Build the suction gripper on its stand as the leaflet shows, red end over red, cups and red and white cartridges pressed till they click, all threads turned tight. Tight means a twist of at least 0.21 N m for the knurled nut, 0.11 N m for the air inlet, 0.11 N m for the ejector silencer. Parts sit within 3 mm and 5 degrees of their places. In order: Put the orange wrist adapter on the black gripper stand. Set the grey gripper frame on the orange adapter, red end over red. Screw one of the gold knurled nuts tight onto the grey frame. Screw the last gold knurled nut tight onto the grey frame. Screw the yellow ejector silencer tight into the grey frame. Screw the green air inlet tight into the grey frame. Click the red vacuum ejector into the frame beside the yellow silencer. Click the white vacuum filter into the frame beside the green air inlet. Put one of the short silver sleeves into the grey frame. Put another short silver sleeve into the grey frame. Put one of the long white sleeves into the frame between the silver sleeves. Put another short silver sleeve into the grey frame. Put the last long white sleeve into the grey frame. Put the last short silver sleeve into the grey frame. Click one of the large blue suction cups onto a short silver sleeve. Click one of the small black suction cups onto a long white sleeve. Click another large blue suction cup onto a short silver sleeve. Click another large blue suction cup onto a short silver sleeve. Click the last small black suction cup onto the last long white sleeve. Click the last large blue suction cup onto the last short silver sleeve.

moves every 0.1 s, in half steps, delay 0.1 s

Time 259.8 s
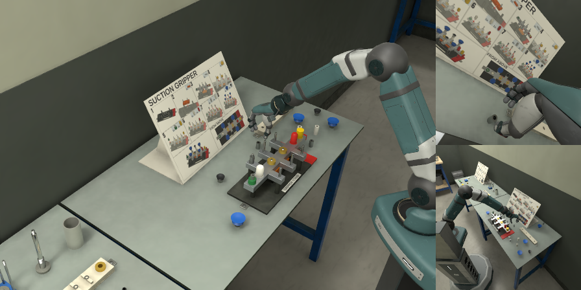C539 R548754589500600500437500578042t515518624i524575625m506575625e611644517

R500506500
R502502499500500500500
hold
R500500500t500507500i500495500m500495500
R500512500
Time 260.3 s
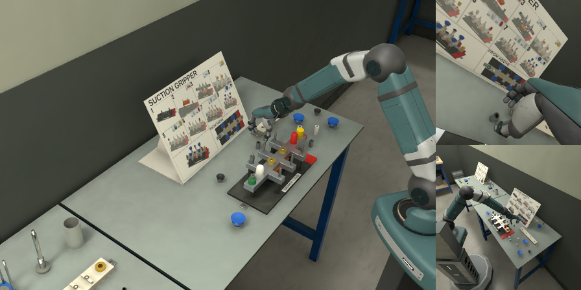C539 R548757589500600500437500578042t515518624i524575625m506575625e610645518

R500526500i500495500m500495500
R500534500t500505500i500495500m500495500
R500536500t500504500i500495500m500495500
R500532500t500504500i500495500m500495500
R500524500t500505500i500495500m500495500
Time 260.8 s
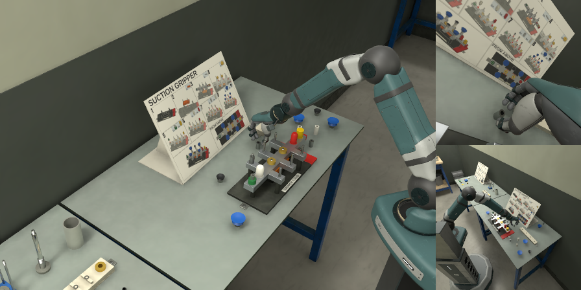C539 R548763589500600500437500578026t515527625i524568625m506568625e608648521

R500516500i500495500m500495500
R500510500t500504500i500495500m500495500
Rt500505500i500494500m500495500
Rt500505500i500494500m500495500
Rt500505500i500494500m500495500
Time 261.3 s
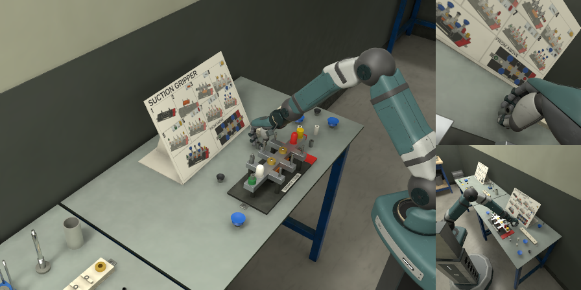C539 R548768589500600500437500578012t515533625i524560626m506560626e607650523

Rt500500499i500499500m500497500
Rt501507497i499497498m500497498
Rt501513495i498494497m500496497
Rt501515495m499495497
Rt501511497m499496498
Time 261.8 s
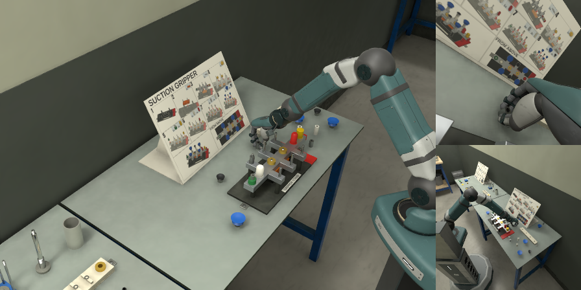C539 R548768589500600500437500578007t515535624i524557625m507557625e607650523

R502498499
R501482497
R502460496
R508440490501500502500
R514428481
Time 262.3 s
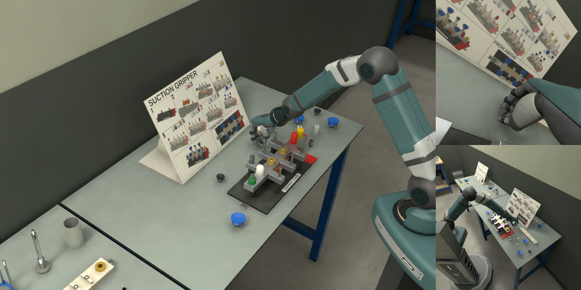C539 R549763589500600500437500578007t515536624i524557625m506557625e608647521

R518418476501500502500t501511497m500495498
R520412472t502512497i499493498
R525414466501500502500t502514495i499492497m500494497
R529422461501502502500t502515495m500493497
R531444460501502502500
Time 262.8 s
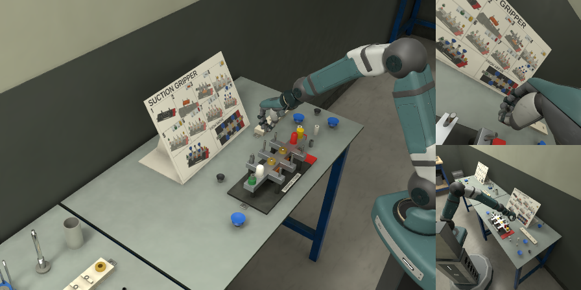C539 R554741582498600502437497578006t515536624i524557625m506557625e619634507

R528470462501500502500i498492497
R518496476501500502500
R509514489
R502514496
hold
